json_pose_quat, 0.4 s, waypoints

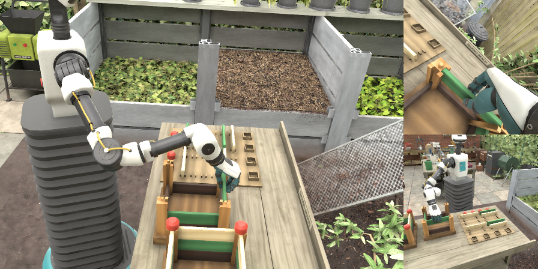R 480 -542 175, -7 6 -100, 99 -13 -8, 7, tips 15 34 125, 21 57 126, 4 55 125, -12 51 122, -28 51 110. Base. Camera 24 -1501 1045, 29 79 -53, 95 -32 5
{"arm": {"position": [0.480, -0.542, 0.175], "rotation": [0.047, -0.751, -0.658, 0.007], "gripper": 0.007, "thumb": [0.015, 0.034, 0.125], "index": [0.021, 0.057, 0.126], "middle": [0.004, 0.055, 0.125], "ring": [-0.012, 0.051, 0.122], "little": [-0.028, 0.051, 0.110]}, "base": [0.000, 0.000, 0.000]}

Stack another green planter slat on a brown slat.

{"arm": {"position": [0.480, -0.543, 0.125], "rotation": [0.047, -0.751, -0.658, 0.008], "gripper": 0.000, "thumb": [0.014, 0.049, 0.120], "index": [0.020, 0.046, 0.122], "middle": [0.004, 0.052, 0.124], "ring": [-0.012, 0.046, 0.121]}}
